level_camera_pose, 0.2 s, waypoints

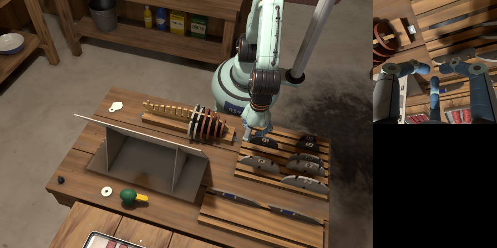R 245 876 670, 1 100 -1, 45 -2 -89, 20, tips 0 -18 132, 15 9 133, -15 9 132. Base. Camera 1882, 1 77 63, 100 -2 0
R561719418501600499545498411020t500500500i500500500m500500500 B500500500

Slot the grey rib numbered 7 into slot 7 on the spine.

R574720408502600499518498402020t500501501
